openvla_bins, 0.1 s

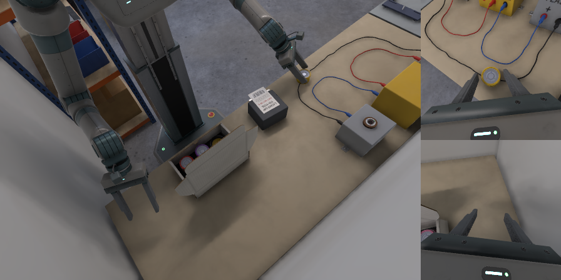R -221 236 822, 26 86 44, -96 29 -1, 80. L 408 -292 1092, 69 45 57, -21 87 -44, 74. Base. Camera 908, -14 -48 -87

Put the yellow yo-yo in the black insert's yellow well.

128 128 128 128 128 128 158 128 128 128 128 128 128 99 128 128 128
